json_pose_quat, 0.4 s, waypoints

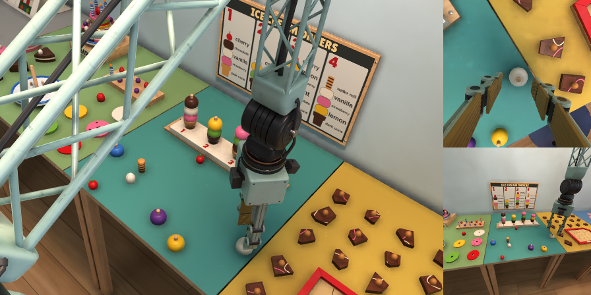R 604 -6 76, 1 0 -100, -64 -76 0, 59. Camera 62 -288 883, 60 43 -67, 64 -76 9
{"arm": {"position": [0.604, -0.006, 0.076], "rotation": [0.001, -0.939, 0.343, -0.003], "gripper": 0.059}}

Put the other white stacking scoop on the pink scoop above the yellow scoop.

{"arm": {"position": [0.603, -0.009, 0.028], "rotation": [0.000, -0.939, 0.343, 0.001]}}
